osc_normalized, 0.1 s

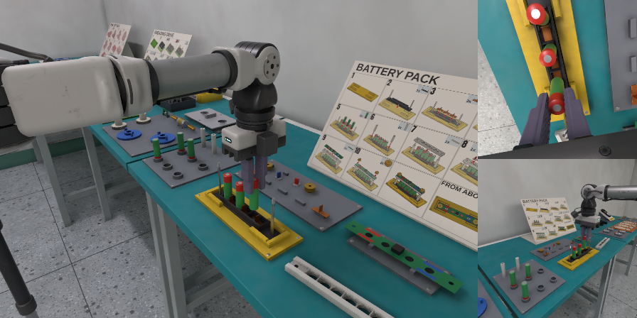R 709 -205 91, 0 -1 -100, 96 29 0, 17. Base. Camera 506 -689 409, 30 84 -45, 94 -34 -1

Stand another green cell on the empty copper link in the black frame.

[0.001, 0.000, -0.004, 0.000, 0.000, 0.000, 0.78, 0.000, 0.000, 0.000]
